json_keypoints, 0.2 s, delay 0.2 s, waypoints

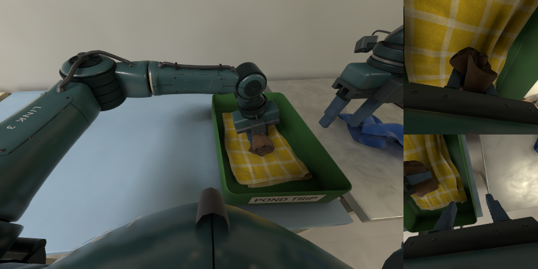R 378 -299 955, -1 0 -100, 12 -99 0, 60. L 423 -156 832, 3 -36 -93, 7 -93 36, 30. Base. Head 3 47. Camera 109 4 1180, 68 4 -73, 5 -100 0
{"right": {"points": [379.4, -299.4, 1075.5, 373.4, -259.5, 955.6, 382.6, -338.6, 955.3]}, "left": {"points": [419.4, -112.7, 943.4, 424.8, -179.3, 840.7, 421.3, -133.3, 822.6]}, "base": [0.0, 0.0, 0.000], "head": [0.052, 0.819]}

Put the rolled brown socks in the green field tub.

{"right": {"points": [380.0, -298.8, 1076.0, 374.4, -259.0, 956.1, 382.9, -338.1, 955.8]}, "left": {"points": [420.1, -105.8, 953.9, 427.2, -203.1, 863.5, 418.9, -97.0, 821.2]}, "base": [-1.0, 0.7, 0.000]}
